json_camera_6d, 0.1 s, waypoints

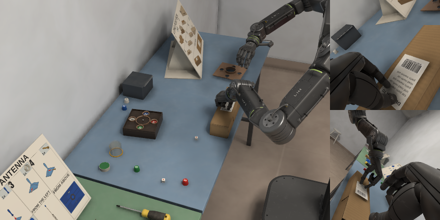R 372 -203 1900, -26 96 11, -42 -1 -91, 40, tips 13 13 105, 18 65 105, 3 66 105, -11 66 102, -23 67 92. L 267 -14 1795, 16 69 71, 70 43 -57, 4, tips 13 -27 105, 13 -52 105, 5 -37 62, -9 -34 55, -18 -33 50. Base. Camera 1920, -3 -80 -60
{"right": {"position": [0.372, -0.203, 1.900], "rotation": [0.872, 0.277, -0.404, -0.418, -0.008, -0.908], "gripper": 0.040, "thumb": [0.013, 0.013, 0.105], "index": [0.018, 0.065, 0.105], "middle": [0.003, 0.066, 0.105], "ring": [-0.011, 0.066, 0.102], "little": [-0.023, 0.067, 0.092]}, "left": {"position": [0.267, -0.014, 1.795], "rotation": [0.698, -0.588, 0.409, 0.697, 0.428, -0.575], "gripper": 0.004, "thumb": [0.013, -0.027, 0.105], "index": [0.013, -0.052, 0.105], "middle": [0.005, -0.037, 0.062], "ring": [-0.009, -0.034, 0.055], "little": [-0.018, -0.033, 0.050]}, "base": [0.000, 0.000, 0.000]}

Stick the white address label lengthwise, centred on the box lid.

{"right": {"position": [0.372, -0.203, 1.899], "rotation": [0.872, 0.277, -0.404, -0.418, -0.008, -0.908], "gripper": 0.040, "thumb": [0.013, 0.013, 0.105], "index": [0.018, 0.066, 0.105], "middle": [0.003, 0.066, 0.105], "ring": [-0.011, 0.066, 0.102], "little": [-0.023, 0.068, 0.092]}, "left": {"position": [0.267, -0.011, 1.796], "rotation": [0.705, -0.558, 0.439, 0.697, 0.426, -0.577], "gripper": 0.009, "thumb": [0.010, -0.022, 0.106], "index": [0.013, -0.052, 0.106], "middle": [0.005, -0.037, 0.062], "ring": [-0.008, -0.034, 0.055], "little": [-0.017, -0.033, 0.049]}, "base": [0.000, 0.000, 0.000]}
